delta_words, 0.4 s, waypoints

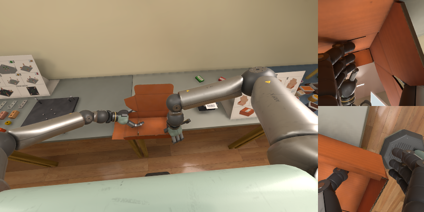R 87 677 280, 6 99 10, 43 6 -90, 73, tips 0 -48 145, 23 47 147, 0 43 146, -23 43 146. L -125 667 386, 85 47 24, -9 -33 94, 60, tips 0 40 145, 23 -38 146, 0 -38 147, -23 -38 147. Base. Head -5 54. Camera 713, 0 81 58, 100 0 0

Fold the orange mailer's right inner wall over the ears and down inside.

R right 30 down 3 away 20 tipaway 2 ccw 44 tipright 3 close 7t500499500i500501500m500492500r500492500 L left 2 down 22 near 4 tipaway 1 ccw 1 tipleft 1 close 1t500499499i500472500m500501500r500501500 B500500500
